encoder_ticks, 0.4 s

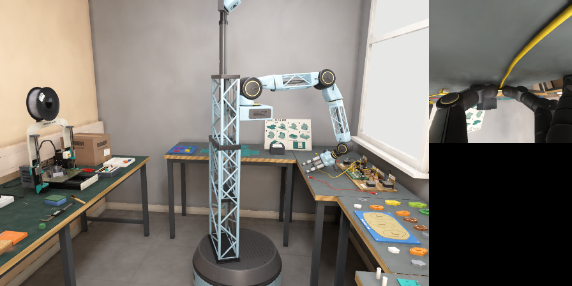R joints -1 79 -14 90 59 65 103, 591 67 10, -34 65 -68, -92 -36 12, 7, tips 0 -17 158, 30 123 158, 0 13 160, -30 117 163. Torso joints 738. Base. Camera -506 -1774 635, 19 96 -21, 98 -19 0
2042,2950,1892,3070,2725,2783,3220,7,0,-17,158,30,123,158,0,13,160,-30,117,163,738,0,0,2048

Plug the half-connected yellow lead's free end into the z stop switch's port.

2036,2926,1884,3093,2731,2790,3213,0,0,-10,155,30,112,167,0,3,155,-30,111,167,739,0,0,2048
